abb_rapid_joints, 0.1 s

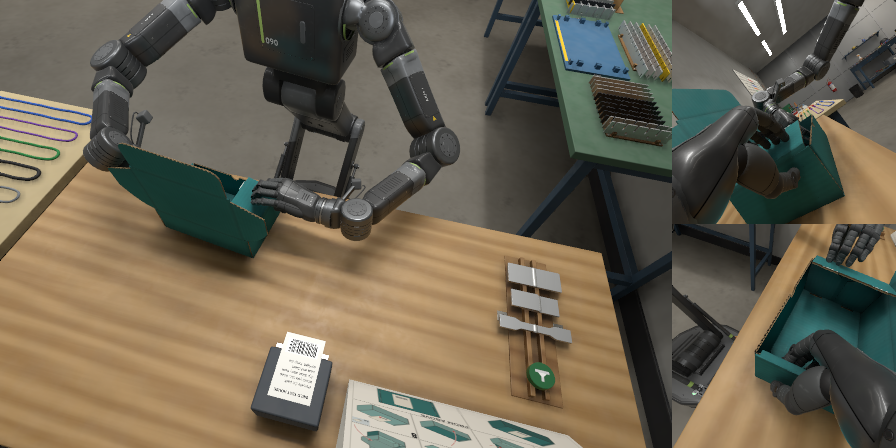R joints 64 30 -67 74 101 -89 -46, 434 -116 26, -37 -15 -92, -8 99 -13, 4, tips 19 38 122, 21 57 123, 5 58 123, -13 57 121, -27 59 109. L joints 31 44 -36 89 134 -65 -85, 426 119 82, 2 -74 -67, -1 67 -74, 42, tips 16 -23 124, 21 -77 125, 4 -82 125, -13 -82 122, -28 -84 110. Torso joints 321. Base. Camera 884 427 762, -55 -17 -82, -36 93 5
T_ROB_R: MoveAbsJ [64.2,29.7,-67.3,74.0,101.3,-88.8,-46.3], vmax, fine, tool0;
T_ROB_R: g_MoveTo 4.4;
T_ROB_R: Set_thumb [18.9,37.8,122.3];
T_ROB_R: Set_index [21.3,56.8,123.3];
T_ROB_R: Set_middle [4.7,57.6,123.1];
T_ROB_R: Set_ring [-12.8,57.2,120.9];
T_ROB_R: Set_little [-27.3,59.2,108.7];
T_ROB_L: MoveAbsJ [31.5,43.9,-36.1,88.7,134.3,-65.0,-85.0], vmax, fine, tool0;
T_ROB_L: g_MoveTo 41.6;
T_ROB_L: Set_thumb [15.6,-23.1,123.6];
T_ROB_L: Set_index [20.7,-77.2,125.3];
T_ROB_L: Set_middle [4.2,-82.2,124.9];
T_ROB_L: Set_ring [-12.7,-82.3,121.7];
T_ROB_L: Set_little [-27.8,-84.3,109.6];
Set_torso [320.8];
Set_base [0.0,0.0,0.0];

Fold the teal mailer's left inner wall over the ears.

T_ROB_R: MoveAbsJ [63.9,29.7,-67.5,74.4,100.9,-88.3,-46.4], vmax, fine, tool0;
T_ROB_R: g_MoveTo 0.0;
T_ROB_R: Set_thumb [18.8,58.6,113.3];
T_ROB_R: Set_index [20.6,47.9,120.0];
T_ROB_R: Set_middle [4.7,54.9,122.1];
T_ROB_R: Set_ring [-12.4,55.5,120.7];
T_ROB_R: Set_little [-28.0,59.6,108.7];
T_ROB_L: MoveAbsJ [34.6,45.1,-39.6,91.6,129.9,-62.0,-80.4], vmax, fine, tool0;
T_ROB_L: g_MoveTo 53.1;
T_ROB_L: Set_thumb [15.2,-12.4,123.8];
T_ROB_L: Set_index [20.7,-81.3,125.3];
T_ROB_L: Set_middle [4.2,-81.0,124.9];
T_ROB_L: Set_ring [-12.7,-81.4,121.7];
T_ROB_L: Set_little [-27.8,-83.5,109.6];
Set_base [0.1,0.0,0.0];
